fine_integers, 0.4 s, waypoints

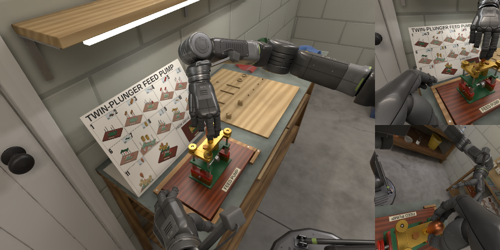R 522 -80 194, 0 0 -100, -42 91 0, 23, tips 15 27 125, 24 65 126, 6 66 125, -10 40 66, -21 39 60. L 519 139 152, -13 -60 -79, -89 43 -18, 96, tips 15 12 123, 21 -106 124, 4 -106 125, -13 -107 122, -28 -104 102. Base. Camera 426 362 610, 26 -71 -65, -96 -28 -8
52211,-7956,19380,-6791,30648,50,2341,1467,2745,12476,2410,6544,12562,619,6627,12511,-983,4029,6574,-2147,3910,5951,51934,13893,15187,13222,-22551,6633,9600,1506,1198,12309,2108,-10566,12423,400,-10620,12530,-1253,-10688,12155,-2813,-10438,10221,0,0,0

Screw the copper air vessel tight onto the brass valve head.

52275,-7921,19400,1080,31397,-6,541,1667,4348,11979,2300,5810,12276,619,6024,12253,-983,4029,6324,-2097,3910,5701,51926,13835,15198,13237,-22571,6598,9600,1506,1198,12309,2108,-10566,12423,400,-10620,12529,-1253,-10688,12155,-2814,-10438,10221,-9,-16,-1
